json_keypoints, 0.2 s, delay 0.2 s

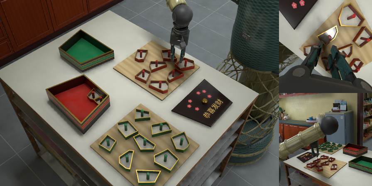R 539 -101 114, 0 -1 -100, 72 -70 1, 28. Base. Camera 1271 717 1049, -36 -57 -74, -84 54 0
{"arm": {"points": [539.1, -99.9, 233.9, 522.0, -84.1, 113.8, 556.2, -117.4, 114.1]}, "base": [0.0, 0.0, 0.000]}

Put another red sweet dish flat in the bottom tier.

{"arm": {"points": [483.1, -93.6, 208.3, 463.6, -78.9, 88.5, 501.3, -108.1, 88.2]}, "base": [0.2, 0.0, 0.000]}
